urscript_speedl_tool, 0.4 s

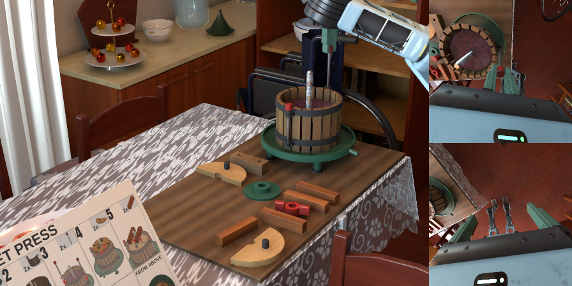R 633 488 2078, 0 100 0, 80 0 60, 110. L 316 594 1911, 1 100 0, 80 -1 60, 16. Base. Camera 906, -1 42 91, 100 3 0

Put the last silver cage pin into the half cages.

speedl(in_tool([0.000, 0.000, 0.000, 0.00, 0.00, 0.00]), a=5) # right
rq_move(0) # right
speedl(in_tool([0.002, 0.000, 0.128, 0.00, 0.00, 0.00]), a=5) # left
rq_move(254) # left
set_base([0.000, 0.000, 0.000])
